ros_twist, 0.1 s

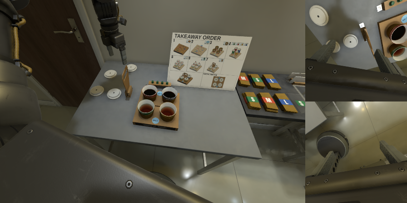R 342 -503 1060, 0 0 -100, 0 -100 0, 110. L 553 399 1026, 0 0 -100, -34 -94 0, 96. Base. Head 23 53. Camera 121 30 1378, 56 23 -80, 39 -92 0

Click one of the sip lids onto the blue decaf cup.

right_twist: {linear: {x: -0.003, y: -0.001, z: -0.002}, angular: {x: 0.00, y: 0.00, z: 0.00}}
right_gripper: {position: 0.110}
left_twist: {linear: {x: 0.003, y: -0.003, z: 0.000}, angular: {x: 0.00, y: 0.00, z: 0.00}}
left_gripper: {position: 0.096}
cmd_vel: {linear: {x: 0.044, y: 0.000}, angular: {z: 0.25}}
head: {pan: 0.00, tilt: 0.00}
